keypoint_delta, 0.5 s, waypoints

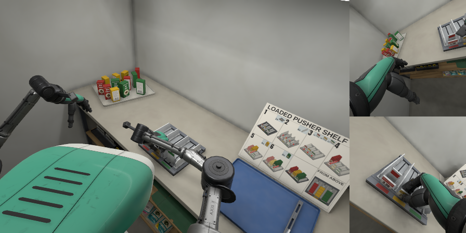R -43 713 687, 4 100 7, 60 -8 79, 0, tips 19 40 123, 24 55 127, 7 53 125, -11 43 56, -22 42 51. L -372 544 689, 0 100 0, -32 0 -95, 96, tips 15 12 123, 21 -106 124, 4 -106 125, -13 -107 122, -28 -104 102. Base. Camera 772, 4 60 80, 100 -6 0

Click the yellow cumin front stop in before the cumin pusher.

R503507498496499501496499501t500512496i498491497m499495498r500500500l501499500 L500500500
